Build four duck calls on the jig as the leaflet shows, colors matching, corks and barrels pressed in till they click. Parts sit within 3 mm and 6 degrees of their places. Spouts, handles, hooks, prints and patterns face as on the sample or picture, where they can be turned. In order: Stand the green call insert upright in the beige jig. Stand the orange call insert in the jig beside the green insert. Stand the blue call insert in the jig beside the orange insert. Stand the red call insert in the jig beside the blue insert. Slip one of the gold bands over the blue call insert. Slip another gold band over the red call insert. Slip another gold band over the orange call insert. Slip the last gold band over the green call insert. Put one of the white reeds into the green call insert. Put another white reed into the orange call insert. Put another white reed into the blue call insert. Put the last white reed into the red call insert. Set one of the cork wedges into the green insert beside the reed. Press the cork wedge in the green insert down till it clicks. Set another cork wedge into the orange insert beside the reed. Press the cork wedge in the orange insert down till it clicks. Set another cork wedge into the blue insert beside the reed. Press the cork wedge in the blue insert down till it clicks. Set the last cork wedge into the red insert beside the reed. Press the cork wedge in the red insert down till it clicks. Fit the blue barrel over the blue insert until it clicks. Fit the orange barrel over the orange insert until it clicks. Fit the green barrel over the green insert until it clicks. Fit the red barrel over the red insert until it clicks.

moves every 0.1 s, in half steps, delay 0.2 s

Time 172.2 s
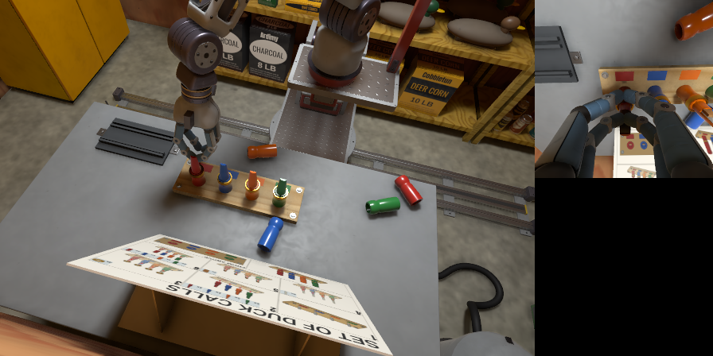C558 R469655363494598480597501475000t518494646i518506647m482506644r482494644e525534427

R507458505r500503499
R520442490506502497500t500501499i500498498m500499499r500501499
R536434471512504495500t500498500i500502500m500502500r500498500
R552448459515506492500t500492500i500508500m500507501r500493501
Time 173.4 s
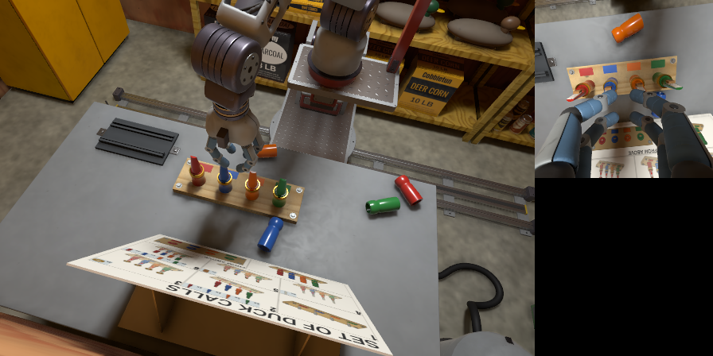C558 R494639346503600505594499467018t518483646i518517647m482516646r482484647e535535417

R562528450517506492500t500499500i500502500m500502500r500498500
R561542448516506494500t500496500i500504500m500505500r500495500
R561556451516506494500t500499500i500502500m500502500r500498500
R549578459514506495500t500495500i500505500m500505500r500495500
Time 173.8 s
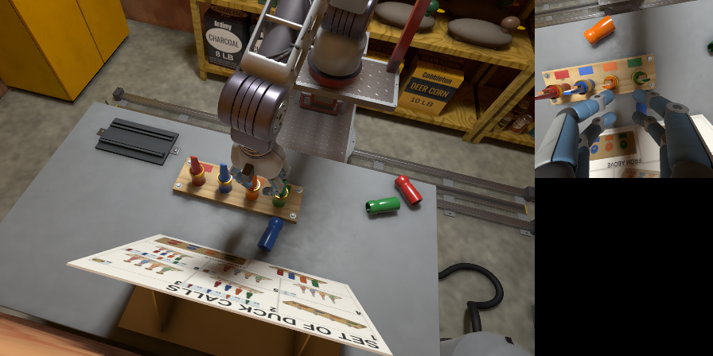C558 R507644336508598518592499462026t518479646i518521647m482520646r482480647e537543404

R537590470510504496500t500495500i500505500m500505500r500495500
R522576483504502499500
R509550492501502499500
R501524499
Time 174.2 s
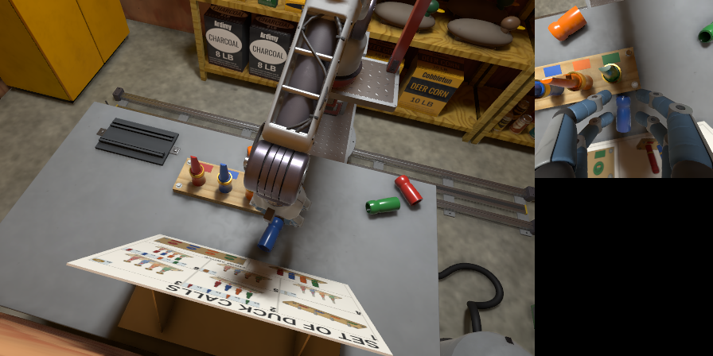C558 R518659328512595527591500458035t518475646i518525647m482525647r482475647e538555390

hold
hold
hold
hold
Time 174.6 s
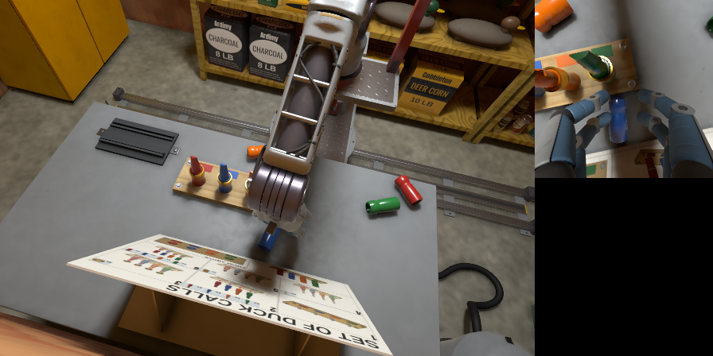C558 R519666327513595528591500458038t518473646i518527647m482527647r482473647e537558387

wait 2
R491506502506500497500
R484514506510500496500t500501500i500499500m500499500r500501500
R483528505510500496500
R490534504i500498500m500498500r500502500
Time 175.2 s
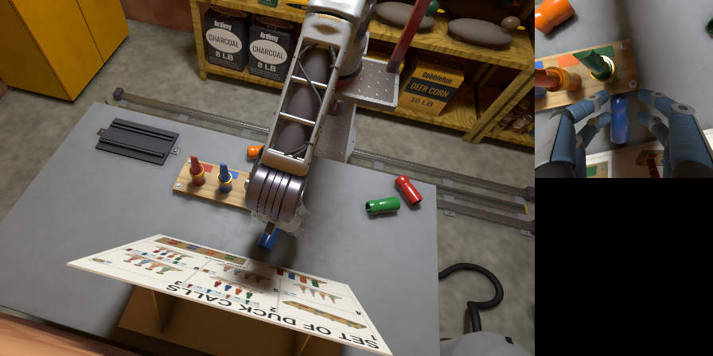C558 R518666327514594530591500458038t518473646i518527647m482527647r482473647e537559387

R496534501t500501500i500497499m500497499r500503499
R500522500t500505499i500491498m500492498r500508498
R500514500t500502500i500497500m500498500r500503500
R500506500i500499500r500501500
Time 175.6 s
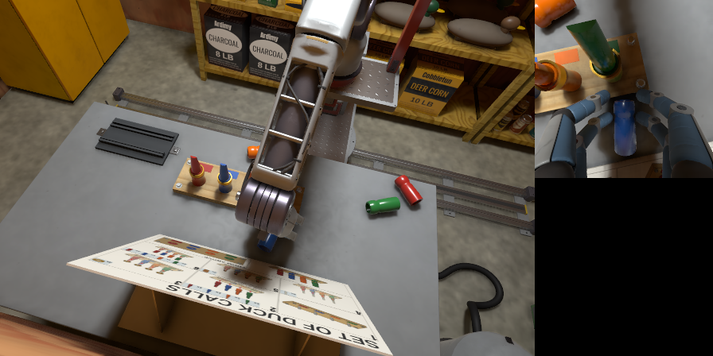C558 R516673328515593534591500458035t518474646i518525646m482525646r482476646e534564384

Rt500502499i500496499m500495499r500506499
R500500497t500507498i500491497m500489497r500511497
R499500493500504500500i500490496m500488496r500513496
R496500487496510501500i500493498
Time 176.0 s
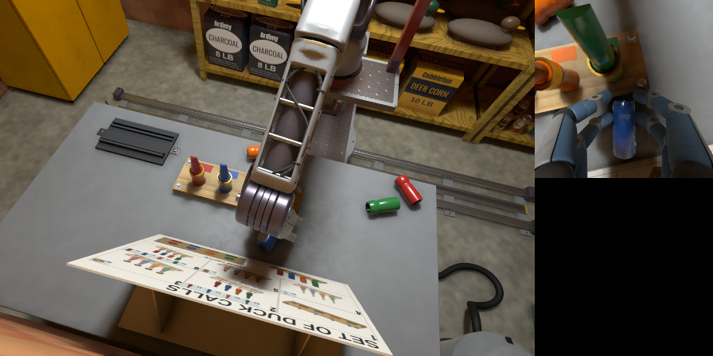C558 R516674328515593533591500458026t518478646i518519646m482523646r482477646e534565383

R495500486485514508500t500496502i500508503m500500501r500500501
R496502487474514515500
R500506492458512524500
R503510497447510531500
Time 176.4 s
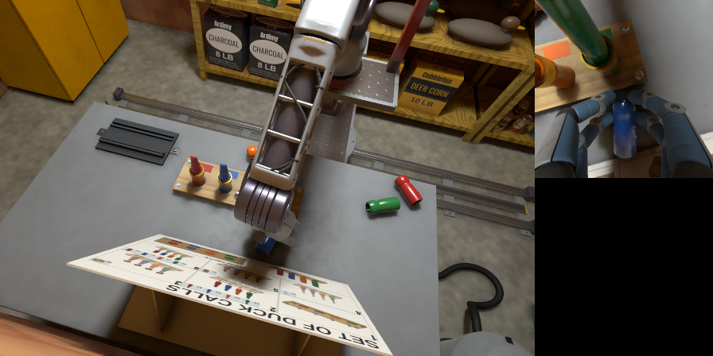C558 R515674325514596526587501451020t518480646i518516645m482523647r482477647e534564384

R504504502455506527500
R503504500469502519500t500501500i500498500
R501502499484500509500t500502500i500497500m500496499r500505499
Rt500505499i500492498m500490497r500510497
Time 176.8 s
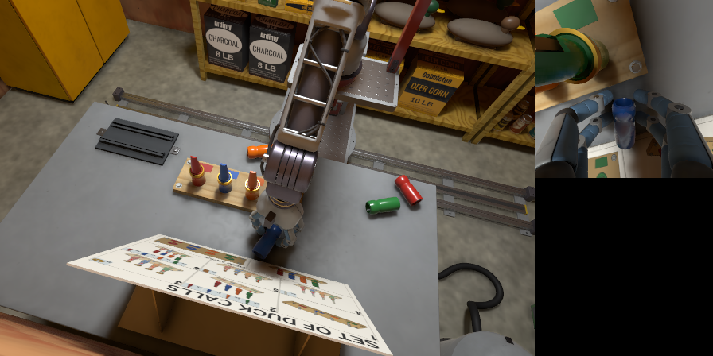C558 R515676323496600494584500446028t518478646i518522647m482524647r482476647e540550394

Rt500508497i500488496m500486495r500515495
Rt500507497i500489496m500485495r500515495
Rt500497501i500505502m500497500r500503500
Rm500496500
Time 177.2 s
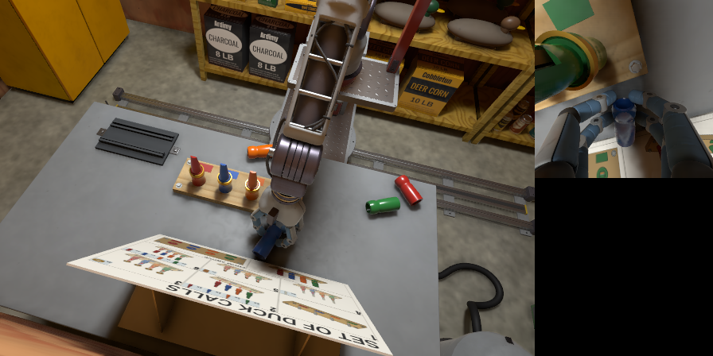C558 R515676323493599490584500446012t518485645i518512644m482522646r482478647e541548396

Rr500504500
Rm500494499r500505499
R500498500
R499484501m500493499r500507498
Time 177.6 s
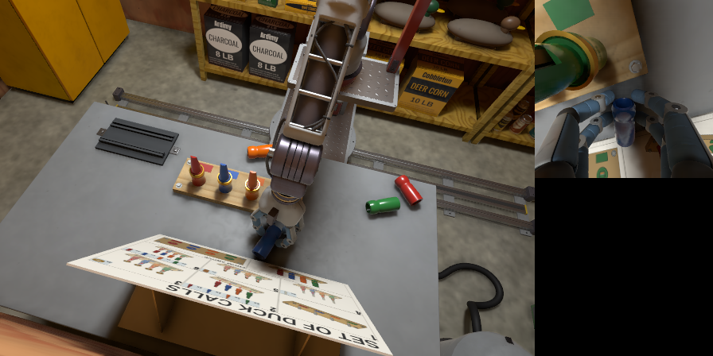C558 R515676323494599490584500446022t518481646i518518647m482523647r482477648e541548396

R497464503499502499500
R491432508496510490500m500492498r500508498
R484408515494518478500
R469396525492532461500r500509498
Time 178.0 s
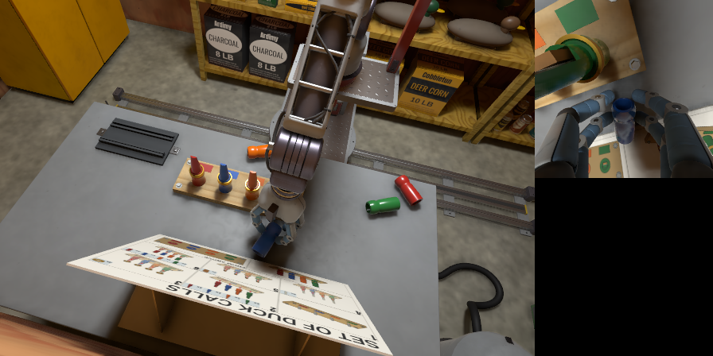C558 R515671324494599489583499445023t518480646i518519647m482522648r482477648e541546398

R457400536492544446500m500491497r500509497
R449414542492550434500r500510497
R449430542497552430500m500490497
R448446541504550427500r500511497
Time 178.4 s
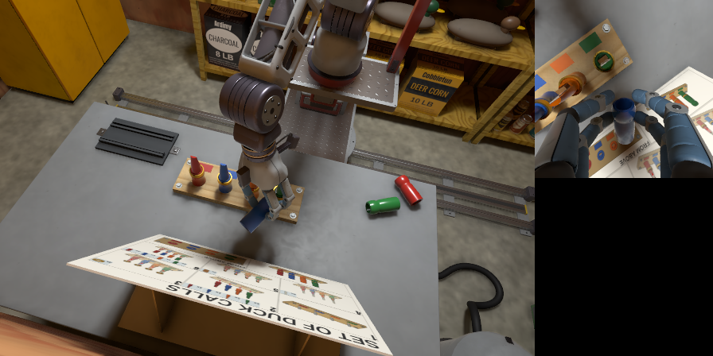C558 R509649329521596481562472426023t518480646i518519647m482522648r482478647e536539410

R448456544508546425500m500489496r500511496
R448462544516542424500r500512496
R449466542520538423500m500488496
R449472542523532421500r500513496
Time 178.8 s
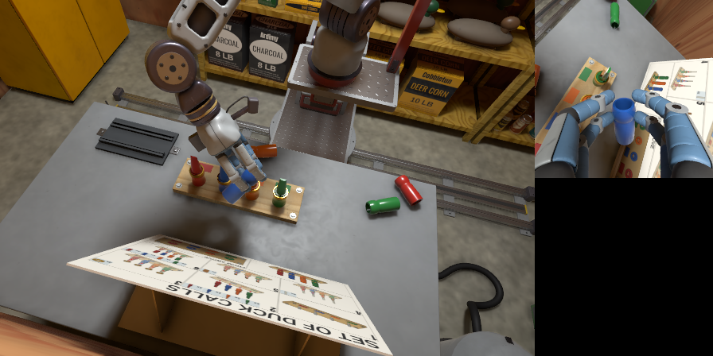C558 R499637338558576470511456411023t518480646i518519647m482522647r482478647e521541417

R451476544526528421500m500487496
R454484541528520424500r500514495
R460494536528514429500
R472510525521508449500m500486496r500515495
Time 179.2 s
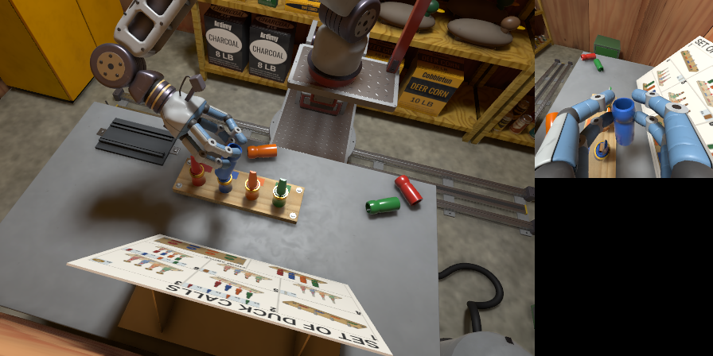C558 R489630347583541463470477407023t518480646i518519647m482522647r482478647e503551419

R484520515513504470500
R494516505506502486500m500485495r500515495
Rr500516495
Rm500484495
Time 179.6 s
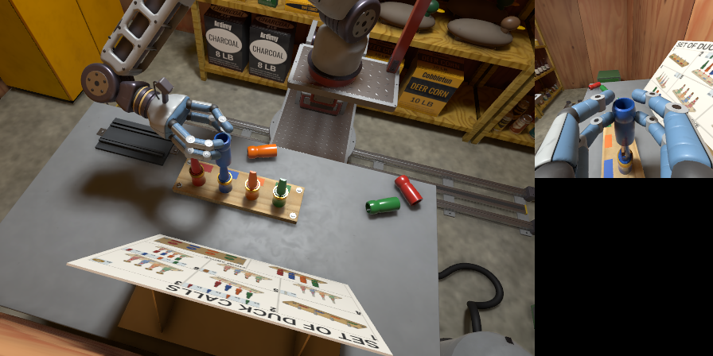C558 R484631352591517462461501408023t518480646i518519647m482522647r482478647e492563418

hold
Rm500483495r500517495
Rm500483494
Rm500482494r500517494
Rr500518494
Rm500481494
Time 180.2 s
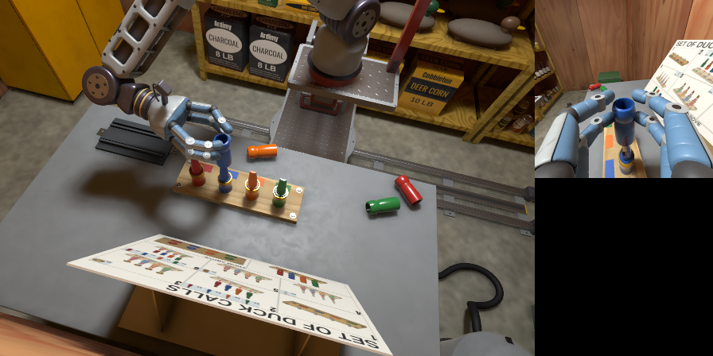C558 R484631352591517462461502408023t518480646i518519647m482522647r482478647e491564418

Rr500519494
Rm500481493r500519493
Rm500480493
R500502500r500520493
R500512500501500501500
R499524499m500479492
R500536497500500503500r500521492
R500540500m500478492
R500536500
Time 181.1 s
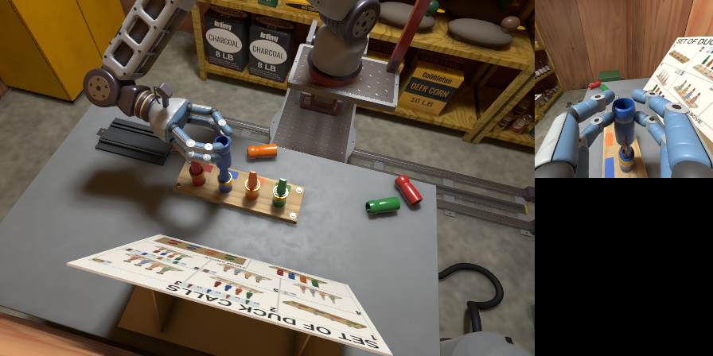C558 R484634352591518462461502408023t518480646i518519647m482522647r482478647e491565418

R500532500r500522492
R500526500m500477492
R500520500m500477491
R500512500r500523491
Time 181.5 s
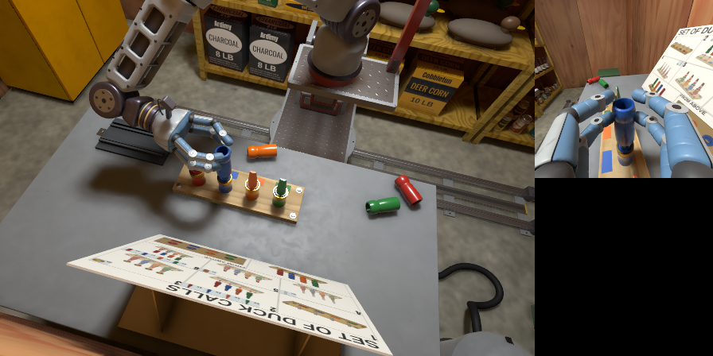C558 R484642351591518462461501408023t518480646i518519647m482522647r482478647e488569416

Rm500477491
Rm500476491
Rr500524491
R500502500t500501501i500498500m500486496r500513496
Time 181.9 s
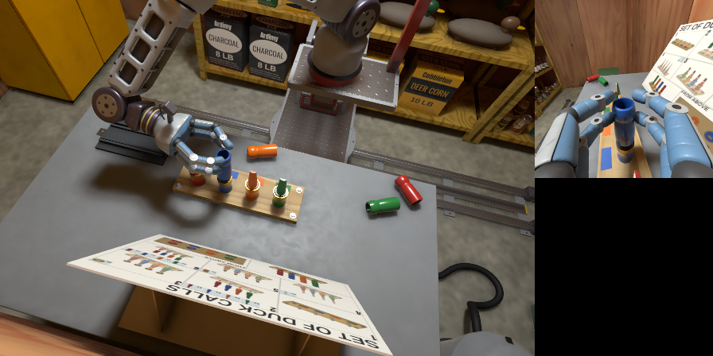C558 R484644351590518462461501408023t518480646i518519647m482521647r482478647e488570416

R500504500t500504501i500495500m500495499r500505499
Rt500505500i500495500m500498499r500503499
R500506500t500506500i500495500m500498499r500502499
R500508500t500506500i500495500
R500510500t500501499i500499499r500503499
R500514500t500503498i500494498m500492498r500508498
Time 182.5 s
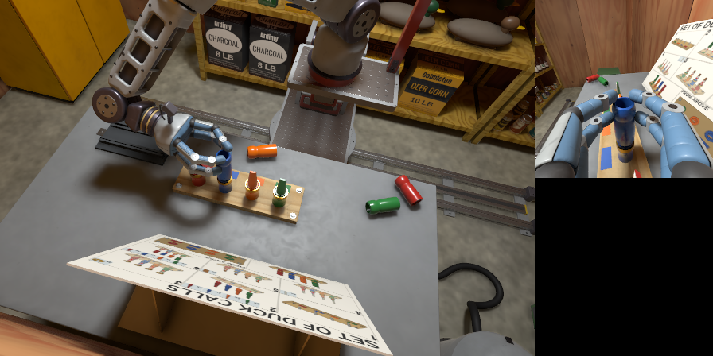C558 R484645352591518462461501408012t518486647i518514647m482523647r482477647e487571415

R500520500t500506496i500489495m500487496r500513496
R499524499t500508497i500487495m500484495r500516495
R499528499
R500534500503500500500
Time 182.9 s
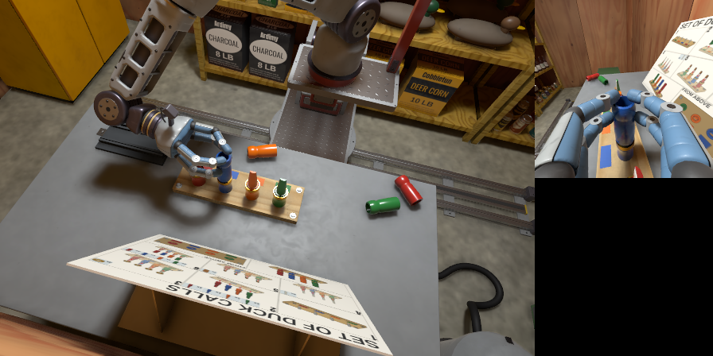C558 R484647352591518462461501408008t519488646i518512646m482522647r482477647e487572415

R501528501
hold
R501522501
R501512501
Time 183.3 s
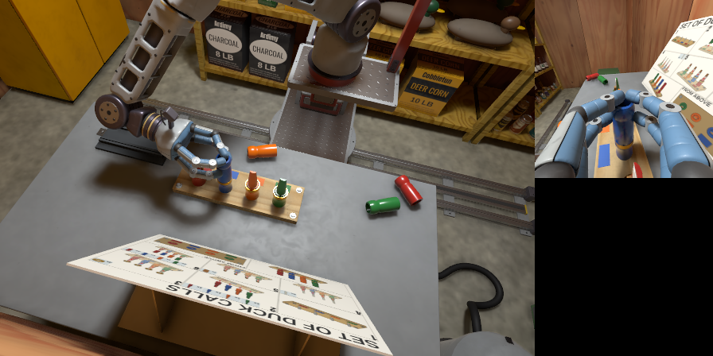C558 R484648351591517461461500408000t519495643i518510645m482520647r482477647e486574414

R501504501
R501496501i500491496
R500494500t500495501i500497498m500492497r500512496
Rt500485502i500512501m500500499r500502498
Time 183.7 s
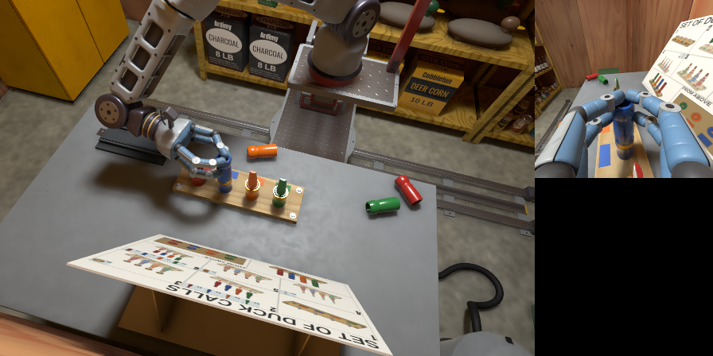C558 R484648351591517462461501408000t519495643i518510645m482520647r482477647e486573415

Rt500480503i500520503m500506500r500496500
Rt500482502i500521503m500506500r500494500
Ri500515501m500506500r500494500
Rt500497500i500506500m500503500r500497500
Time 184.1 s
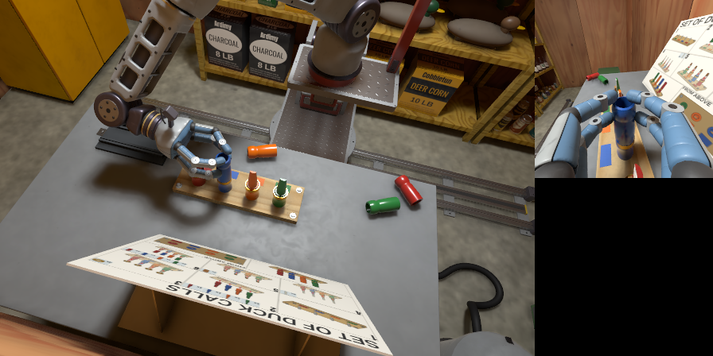C558 R484647351591518462461502408019t519481646i518516645m482524647r482476646e487572415

Ri500501500
Rr500501500
hold
hold
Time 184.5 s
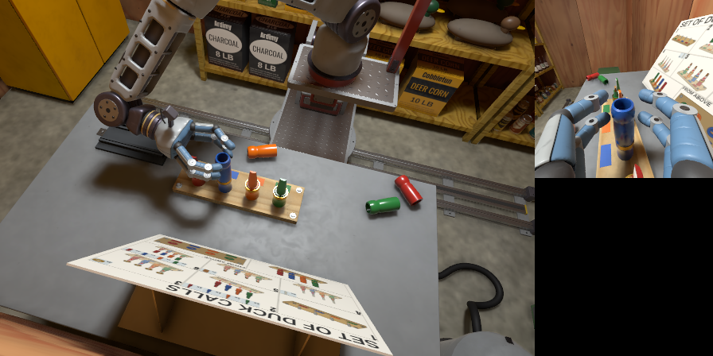C558 R484647351591518462461502408042t519471647i518529647m482529647r482471646e487572415

R500484500
R501462501504502502500
R501432501517504501500
R501414504535506501500
R503426506558512502500
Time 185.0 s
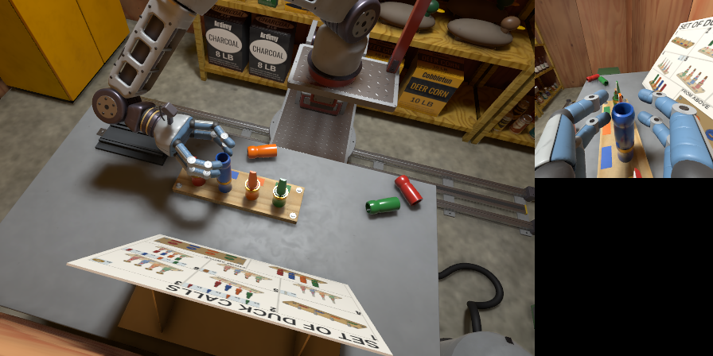C558 R484644351590519461460502408041t519472647i518528647m482529647r482472646e488570416

R502452509575520506500
R501482507583528506500
R501500507583532506500
R504514510582538507500
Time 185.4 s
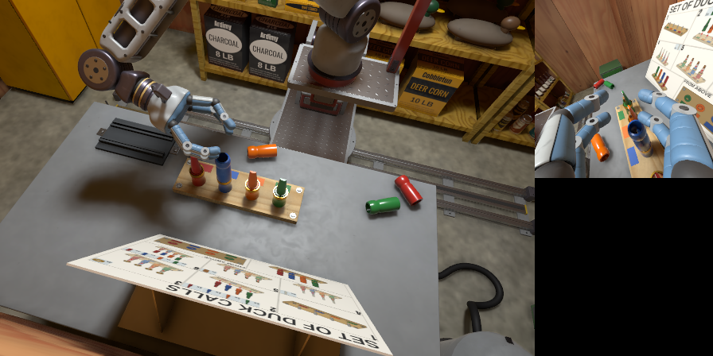C558 R484630353586535464452535420041t519472647i518528647m482529647r482472646e497556420

R508516515579542510500
R512518519574546511500
R514520522573552513500
R518518527570556515500
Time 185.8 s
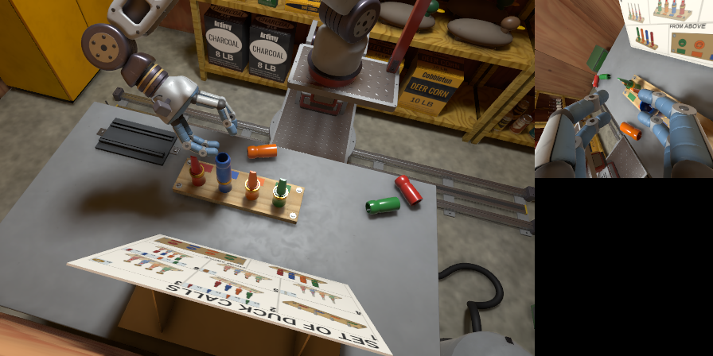C558 R485632355575560471434567467041t519472647i518528647m482529647r482472646e505548423

R522518531566558516500
R525518537563562519500
R529520541560564522500
R531524544554568524500
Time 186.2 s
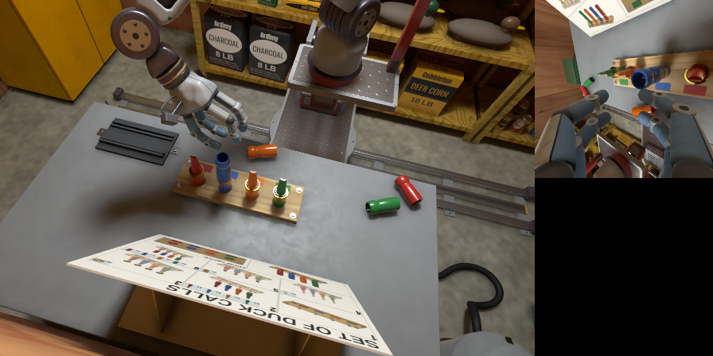C558 R488637361558579480427561530041t519472647i518528647m482529647r482472646e515539426

R533532546550570525500
R534548547544572528500
R533570546538570528500
R526590535528556523500
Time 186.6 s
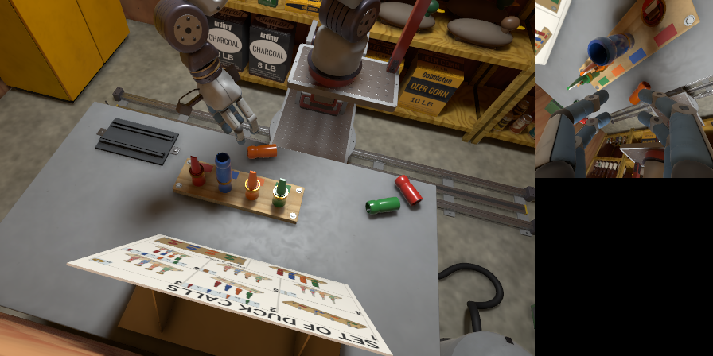C558 R494642371536593492447527581041t519472647i518528647m482529647r482472646e528531431

R517600522517538517500
R509582513509520510500
R503554506504510504500
R500526500
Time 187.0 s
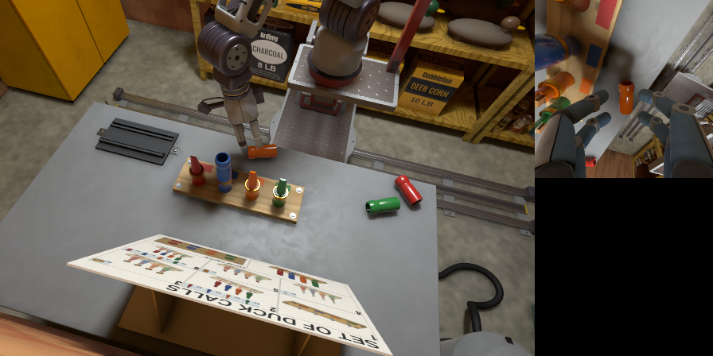C558 R499660378519598501482502598041t519472647i518528647m482529647r482472646e531531428

R500508500
hold
hold
hold
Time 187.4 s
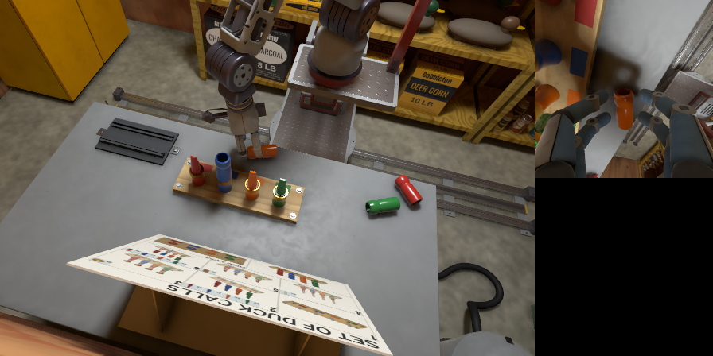C558 R499668379517599502486500599041t519472647i518528647m482529647r482472646e529533425

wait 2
R500518500500498500500
R501536499
R501542499
R500534500
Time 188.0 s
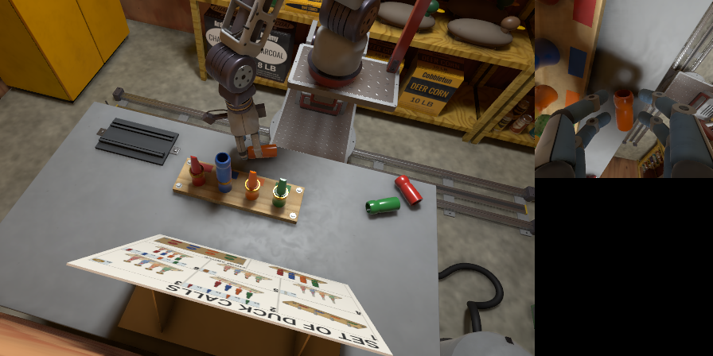C558 R499670379517599503485500599041t519472647i518528647m482529647r482472646e528534424

R500522500
hold
hold
Rt500502500i500498500m500498500r500501500
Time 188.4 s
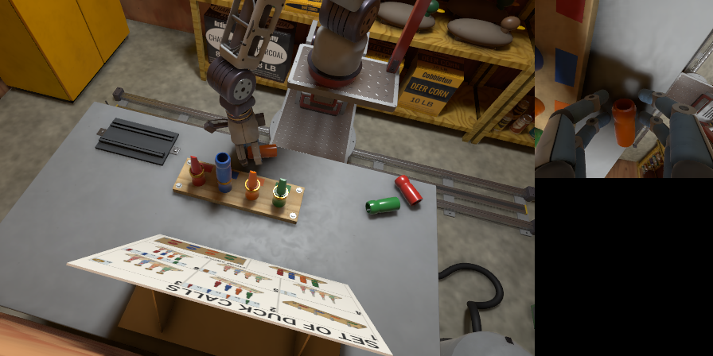C558 R500676379517598503485500599041t519472647i518528647m482529647r482472646e525537421

Rt500505500i500495500m500495500r500505500
Ri500495500m500495500
Rt500505500i500495500m500495500r500505500
Rt500505500i500495500m500495500r500505500
Rt500501499i500497499m500497499r500503499
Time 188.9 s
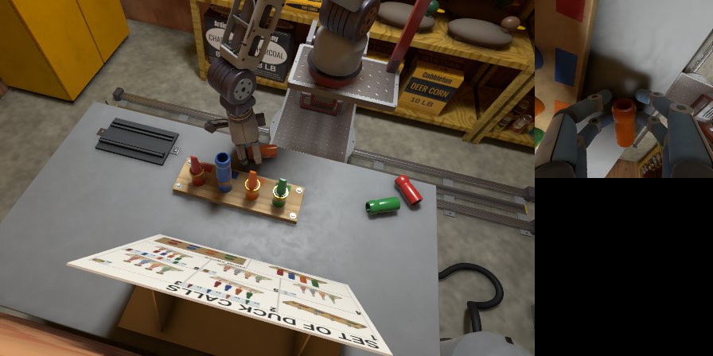C558 R500676379517599503485500599032t519476647i518524647m482525647r482476647e525537421

Rt500503499i500493498m500492498r500508498
Rt500506498i500490496m500487496r500513496
Rt500507498i500490497m500486496r500513496
Ri500494498
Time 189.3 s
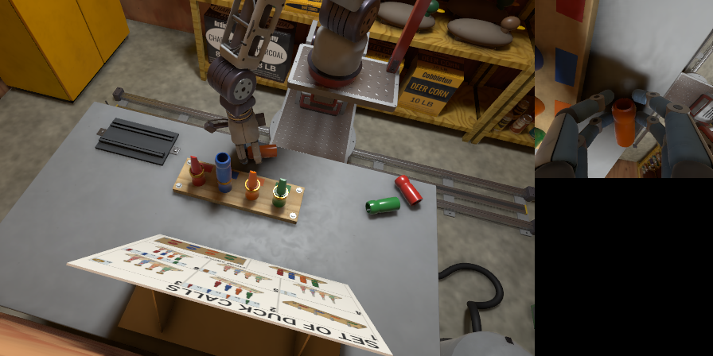C558 R500676379517599503485500599022t519480646i518518645m482523647r482477647e525537421

hold
hold
R500484500
R500462500500498500500
